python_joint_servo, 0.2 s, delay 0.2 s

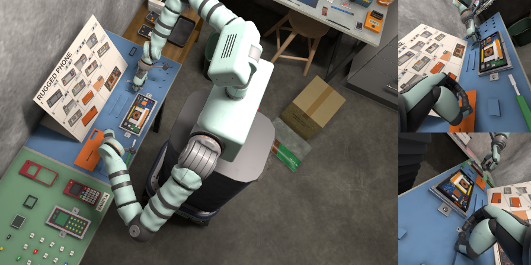R joints 85 46 -125 100 66 0 10, 395 -107 798, 0 0 -100, 19 98 0, 0, tips 15 30 91, 16 48 92, 5 37 63. L joints 14 55 -30 122 -145 67 158, 374 198 862, 0 0 -100, -64 77 0, 0, tips 15 -35 87, 16 -43 89, 6 -37 55. Torso joints 295. Base. Camera 80 625 2297, -1 -40 -92, -91 -38 17
right.servo_j([1.485, 0.797, -2.173, 1.754, 1.153, -0.003, 0.177])
right.gripper.move(0.000)
right.move_thumb(0.015, 0.030, 0.091)
right.move_index(0.016, 0.048, 0.092)
right.move_middle(0.005, 0.037, 0.063)
left.servo_j([0.242, 0.958, -0.520, 2.137, -2.532, 1.175, 2.761])
left.gripper.move(0.000)
left.move_thumb(0.015, -0.035, 0.087)
left.move_index(0.016, -0.043, 0.089)
left.move_middle(0.006, -0.037, 0.055)
torso.move(0.295)
base.move(0.000, 0.000, 0.000)

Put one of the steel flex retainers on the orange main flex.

right.servo_j([1.488, 0.806, -2.168, 1.767, 1.154, -0.012, 0.179])
right.move_thumb(0.015, 0.033, 0.089)
right.move_index(0.016, 0.045, 0.090)
right.move_middle(0.005, 0.037, 0.060)
left.move_thumb(0.017, -0.046, 0.080)
left.move_index(0.020, -0.033, 0.082)
left.move_middle(0.006, -0.037, 0.053)
